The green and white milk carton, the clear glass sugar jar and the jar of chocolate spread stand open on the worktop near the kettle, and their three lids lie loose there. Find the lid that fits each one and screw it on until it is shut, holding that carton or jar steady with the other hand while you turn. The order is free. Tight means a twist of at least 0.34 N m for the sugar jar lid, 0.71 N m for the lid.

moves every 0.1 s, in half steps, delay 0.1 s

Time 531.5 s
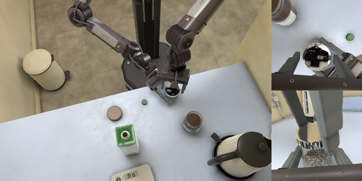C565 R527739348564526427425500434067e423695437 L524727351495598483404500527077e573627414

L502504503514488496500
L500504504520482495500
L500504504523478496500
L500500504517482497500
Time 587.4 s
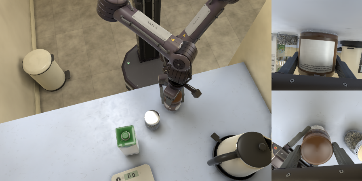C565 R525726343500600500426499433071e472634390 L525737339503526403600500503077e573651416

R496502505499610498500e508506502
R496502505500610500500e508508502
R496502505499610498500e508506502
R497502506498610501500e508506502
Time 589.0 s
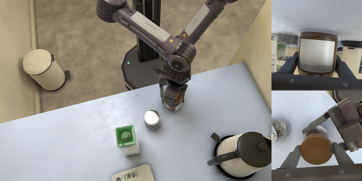C565 R525727343500600500549500587071e471635389 L525737339502526403600500502077e572650416

R499502505500542500500
R500502504498532501500
R500502504498524501500
R499498503500494500500 L501496502500498500500
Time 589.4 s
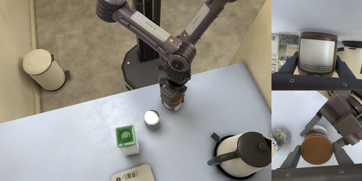C565 R525727343500600500567500574071e471635389 L525737339500526403600501500077e572649416

hold
hold
L500496504
hold
R499498505500494500521
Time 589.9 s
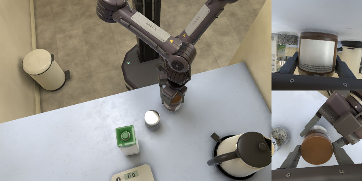C565 R525727343500600500565500576071e471635389 L525737339502526403600500502077e572650416

hold
hold
hold
hold
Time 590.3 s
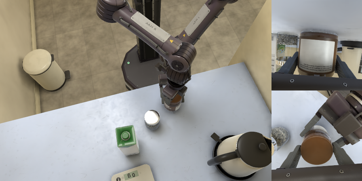C565 R525727343500600500564500577083e471635389 L525737339502526403600500502077e572650416

hold
hold
hold
R496474505e503482501
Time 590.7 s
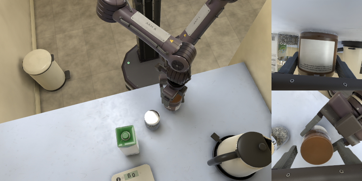C565 R525727343500600500563500578092e471634389 L525737339501526403600501501077e572649416

R490432506e490444499 Le498504501
R467410507e464428498
R437420511e437428499
R413442513e423446503 L499492505
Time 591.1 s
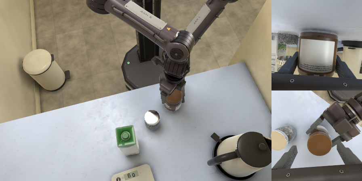C565 R518711344500600500563500578092e461620389 L525737339501526403600501501077e572650416

R407442510e423448510 L498478504
R408444512500500500500e426452515 L512474484498498501500
R410444513e427456522 L533478458498492501500
R433458511e449476516 L552484438499488498500
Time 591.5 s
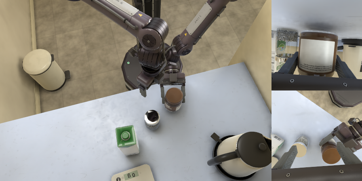C565 R497699345501600499563500578092e442608392 L528734334503526403600501503077e575648416

R469480506 L558492429500486500500e511530507
L560494424498486501500e513546515
L563496424500486500500e504552514
L551500440500488500500e489546513
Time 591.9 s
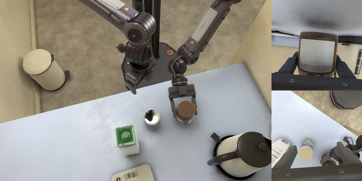C565 R493697345500600500563500578092e438607394 L541733317514526404599500514077e577656419

L528508468498494501500e481542511
L507512492e480536509
L499510503
L500508504500500500533
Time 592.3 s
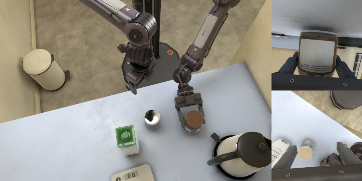C565 R493697346500600500563500578092e438607394 L545736312516526405599501517077e575662421

hold
L500498504
hold
hold
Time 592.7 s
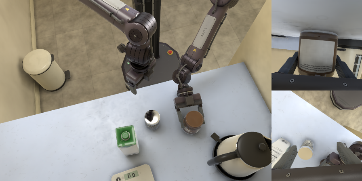C565 R493697346500600500563500578092e438607394 L545737312517526405598501517083e574662421

hold
hold
hold
R502498503 L499496519
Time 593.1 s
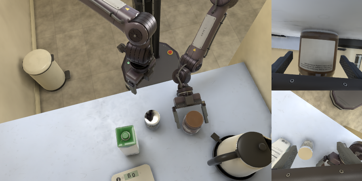C565 R493697346500600500563500578092e438607394 L544737312517526405598501517110e574662421

L495488547
L491480572
L488476590
L486468600
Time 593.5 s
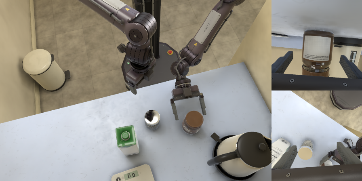C565 R493697346500600500563500578092e438607394 L542735323516526405599501517110e580658420

L485456599
L489460573
L495478535
hold
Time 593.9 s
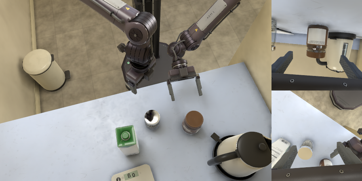C565 R493696346500600500563500578092e438607393 L539727341516526405599501517110e588648419

hold
hold
hold
hold
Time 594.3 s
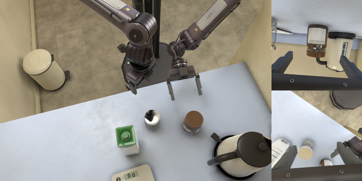C565 R493697346500600500563500578092e438608393 L540727341516526405599501517110e588648419

R502496503
hold
hold
hold
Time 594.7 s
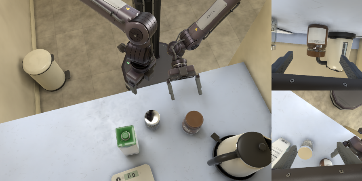C565 R493696346500600500563500578092e438607393 L540727341516526405599501517110e588648419

hold
hold
hold
hold
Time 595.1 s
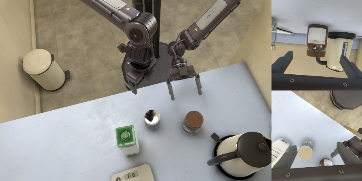C565 R493696346500600500563500578092e438607393 L539727341516526405599501517110e588648419

hold
hold
hold
hold
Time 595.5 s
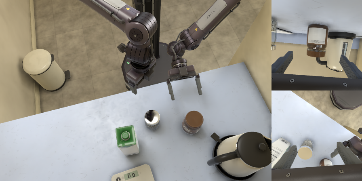C565 R493696346500600500563500578092e438607393 L539727341516526405599501517110e588648419

done
